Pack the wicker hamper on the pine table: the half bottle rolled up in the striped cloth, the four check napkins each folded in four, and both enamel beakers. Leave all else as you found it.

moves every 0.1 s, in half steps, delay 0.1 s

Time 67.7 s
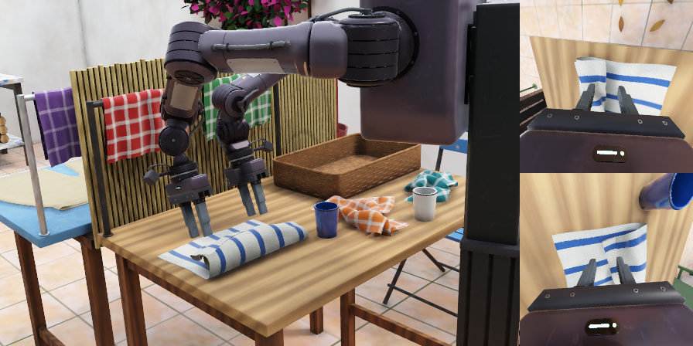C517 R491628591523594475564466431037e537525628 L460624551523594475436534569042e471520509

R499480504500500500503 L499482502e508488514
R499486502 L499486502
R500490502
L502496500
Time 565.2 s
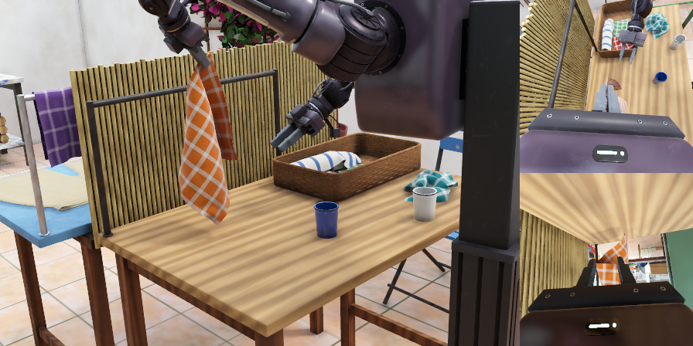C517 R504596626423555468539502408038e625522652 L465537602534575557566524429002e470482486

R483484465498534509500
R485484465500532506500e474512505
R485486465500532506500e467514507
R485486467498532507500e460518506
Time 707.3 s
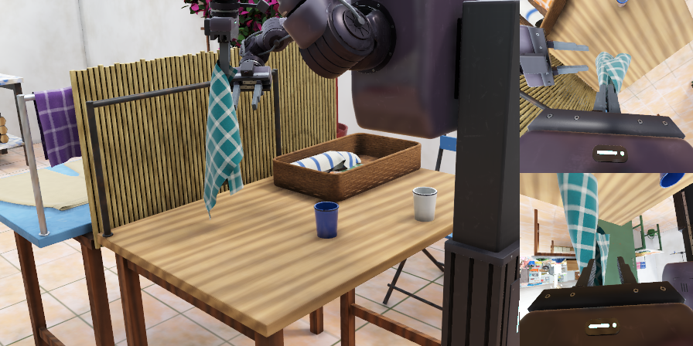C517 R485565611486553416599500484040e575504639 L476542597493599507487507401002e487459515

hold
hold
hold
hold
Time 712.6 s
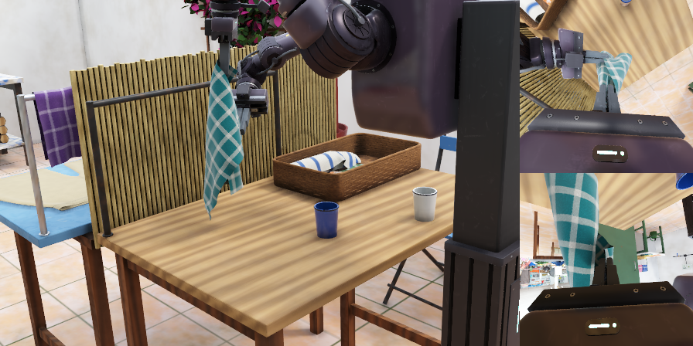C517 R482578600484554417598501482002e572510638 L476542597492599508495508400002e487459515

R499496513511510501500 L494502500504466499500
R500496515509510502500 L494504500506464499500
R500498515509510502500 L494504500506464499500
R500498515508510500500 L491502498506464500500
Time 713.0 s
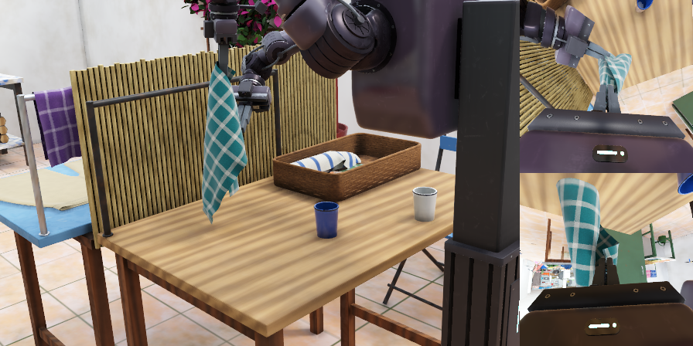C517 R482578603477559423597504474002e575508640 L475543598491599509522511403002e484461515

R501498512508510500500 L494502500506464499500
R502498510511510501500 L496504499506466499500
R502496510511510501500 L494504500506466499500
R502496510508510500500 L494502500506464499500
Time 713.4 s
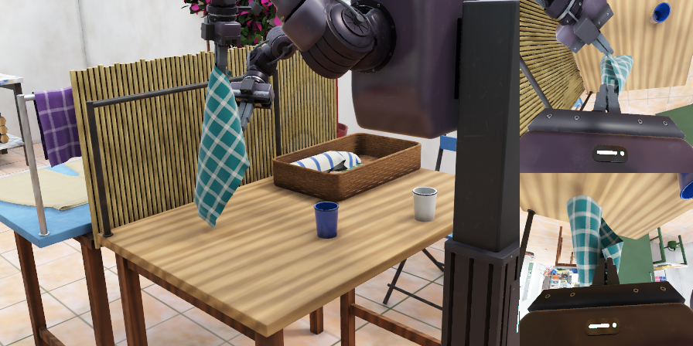C517 R482577607471565429594507467002e579505641 L473544598489599510547514413002e482463515

R502496510508510500500e508484500 L492502500506464499500
R502496510510510499500 L494504500506466499500
R502496510510510499500 L493504498506466499500
R502496510508510500500 L493502498506464499500
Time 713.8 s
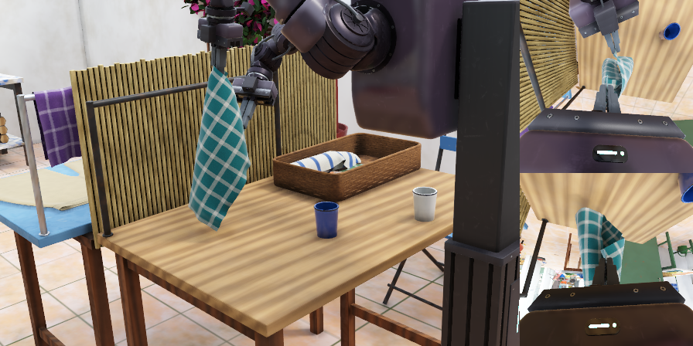C517 R483577610466569436591509461002e582501642 L471545599487599511569517430002e480465515

R504496509508510500500 L494502500506464499500
R505494511510510499500 L494504500508466498500
R505492511510510499500 L494504500507466496500
R505494511508510500500 L494502500507464496500
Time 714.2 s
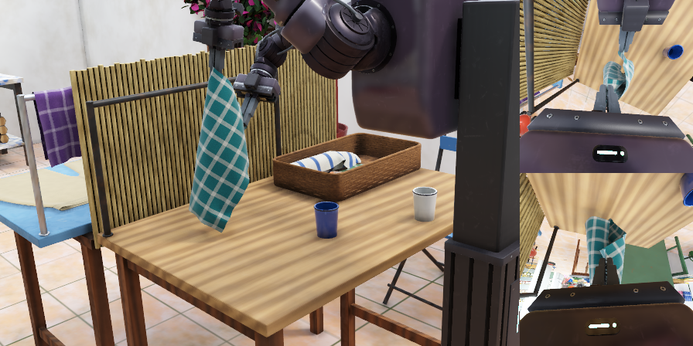C517 R483576613461573444588512454002e585498642 L470546599486598513586518452002e478467516

R505494511508510500500 L494502500506464499500
R505494511510510498500 L494502500506466499500e500504506
R505494511510510498500 L494504500508466498500
R505492511510512499500 L493504498508466498500
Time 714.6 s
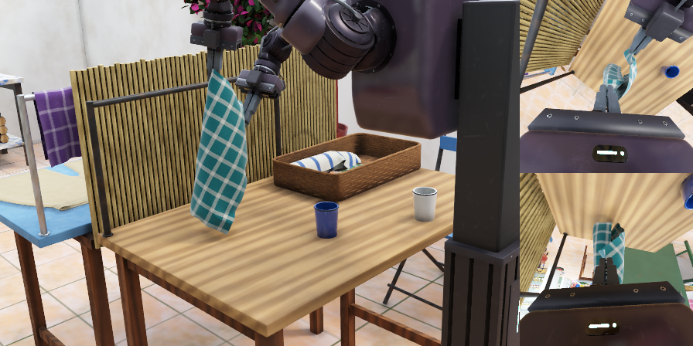C517 R484575616458577452585514448002e588495643 L468546600484598513596518478002e477469516

R505492511510512498500 L493504498507464496500
R505490511508510498500 L494502500509464496500
R507492511508510498500 L494502500509466496500
R507490513510510498500 L494504500507466496500
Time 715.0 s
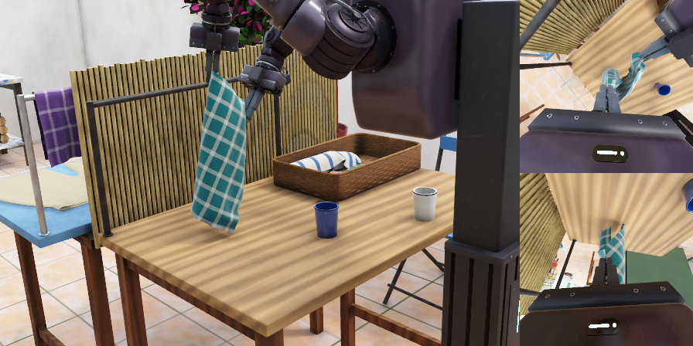C517 R486573619455581461580517442002e591492642 L467547601483597515599516506002e475471516

R507490513510512498500 L494504500508466498500
R505492511508512498500 L494502500508466498500
R505490511510510498500 L494502500507466496500e499502504
R507488511510510498500 L494504500509466496500e503496503
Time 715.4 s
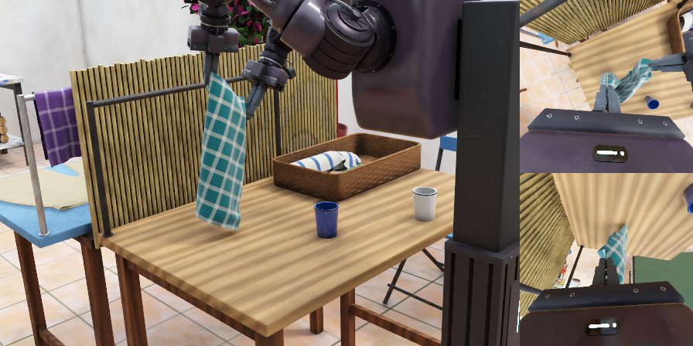C517 R487571622454584471575519437002e593489642 L465548601482597516594512533002e474473516

R507488511510512498500 L494504500509464496500e507492502
R507488511508512498500 L494502500509464496500
R507490511507510496500 L494502500510466498500
R505490511509510496500 L494502500509466496500
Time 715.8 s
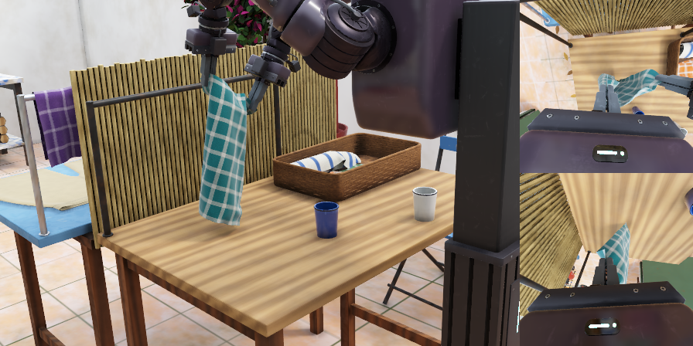C517 R489569626453586480570522432002e594486641 L464549602480597517581506558002e474472516

R505488511510510498500 L493502498509466496500
R507488511508508498500 L491504498509466496500
R507488511507506496500e495482489 L494504500509466496500
R505488511509504496500 L494502500509466496500
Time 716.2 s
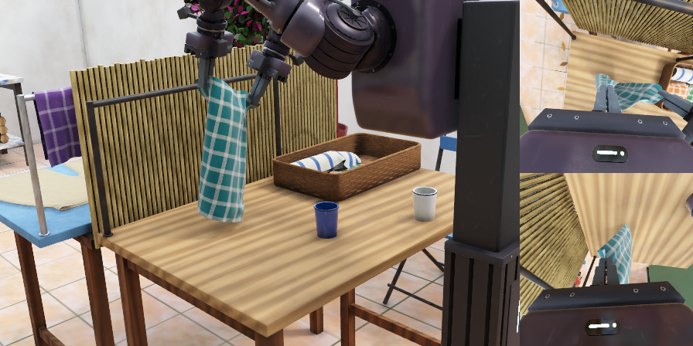C517 R490566629454588489566525429002e595483640 L462550603479596518563499578002e473474516

R504486509509502496500 L494504500509466496500
R506488509507502496500 L494504500509466496500
R507488511508502498500 L494502500509466496500
R505486511510502498500 L494502500509466496500e499502502
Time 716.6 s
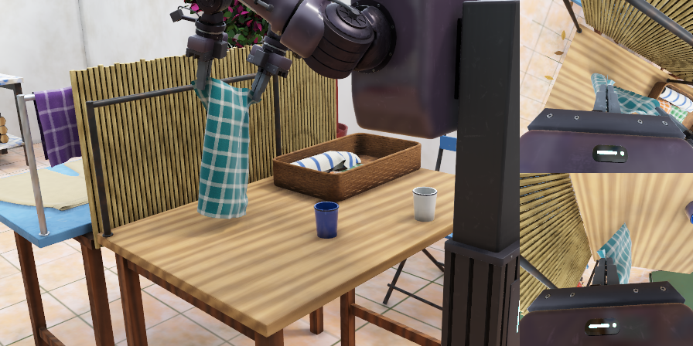C517 R491564632457590495565527429002e594479637 L461551603477596519540491591002e471476516

R504488509509502496500 L494504500511466495500e507492502
R504488509507504496500 L494502500511466495500
R504488509507504496500 L493502498511466495500e500500502
R504488509509502496500 L494502500511466495500
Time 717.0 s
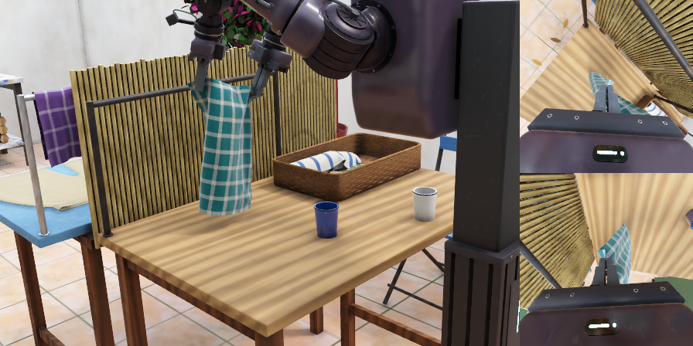C517 R492561634459591501564530429002e594477635 L459552604476595520514483597002e472475516

R504488509510502498500 L494502500511468495500
R504488509510502498500 L494504500511468493500
R504488507507502496500 L494504500511466493500
R504488507507504496500 L494504500511466495500
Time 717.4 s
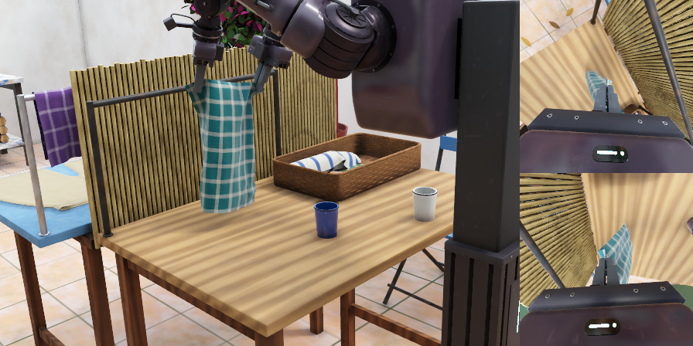C517 R493559637462592508564533431002e593474633 L458553604475594522488475596002e470477516

R502488508508504498500 L494502500511466495500
R500488508510502498500 L494502500511466495500
R502490508509502496500 L494504500511466493500
R501490506507504496500 L494502500513468493500e499504502
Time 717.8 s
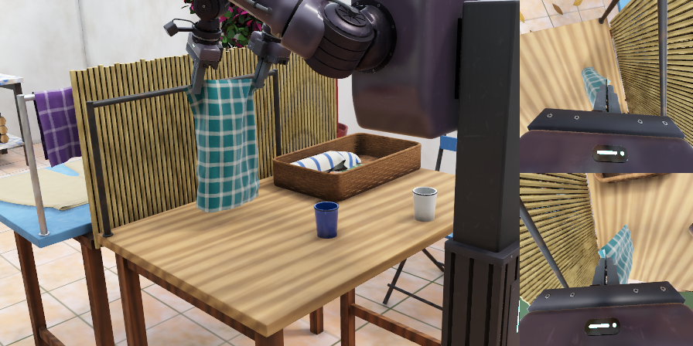C517 R494557640465592515564535431002e591472631 L456554605473593523462468587002e469479516

R501490506508504498500 L494502500513468495500e504496501
R501490506508502498500 L496502499511470495500e507492504
R501492504505502497500 L498502499507476496500
R500494502503502497500 L498500499505484497500
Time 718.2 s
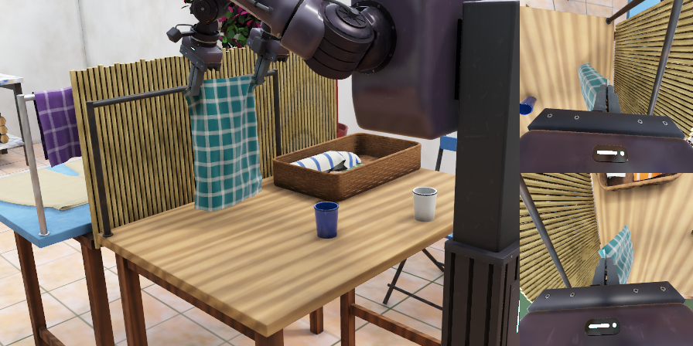C517 R494555641467592520563537432002e590470628 L455554606471593524442463572002e469478516

L497500497503492497500
hold
hold
hold
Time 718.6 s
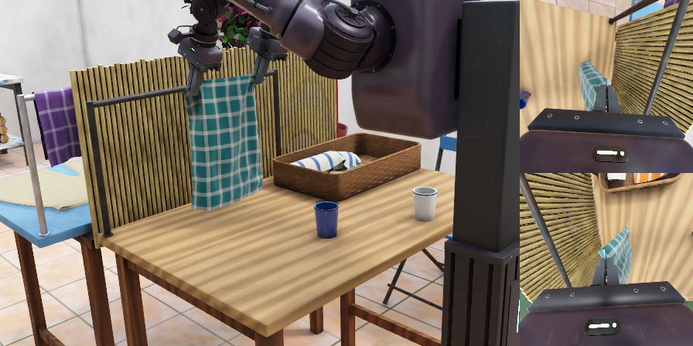C517 R494554642468592521563537432002e589470627 L455554606471593524437463568002e469479516

hold
hold
hold
hold
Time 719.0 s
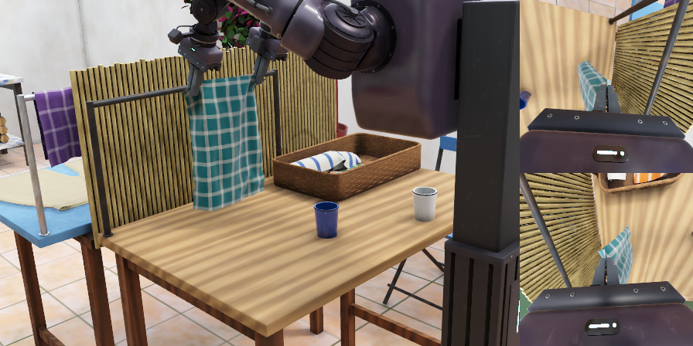C517 R494554642468592521563537432002e589470627 L455554606471593524437463569002e469479516

hold
hold
hold
hold
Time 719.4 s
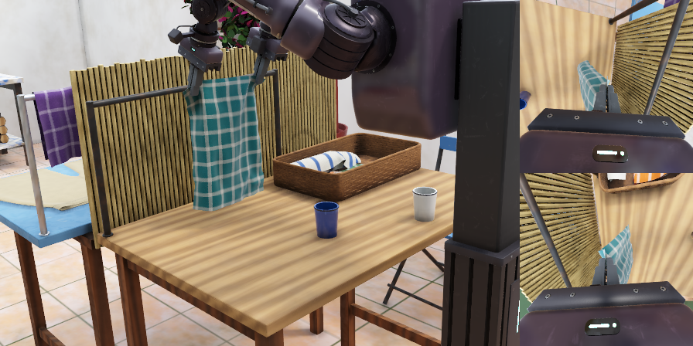C517 R494554642468592521563537432002e589470627 L455554606471593524437463569002e469479516

hold
hold
hold
hold
